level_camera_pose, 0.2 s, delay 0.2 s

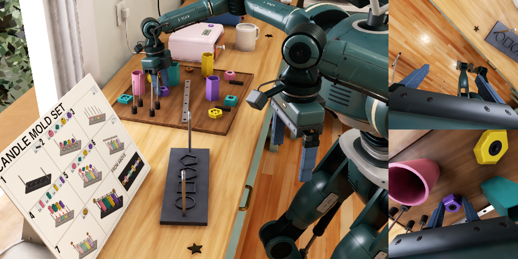R -108 755 1531, 15 98 -9, 49 1 87, 41. L 174 502 747, 0 100 0, -25 0 97, 110. Base. Camera 786, 0 51 86, 100 0 0
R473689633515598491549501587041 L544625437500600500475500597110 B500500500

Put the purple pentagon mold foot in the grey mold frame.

R474666631515599491549501587030
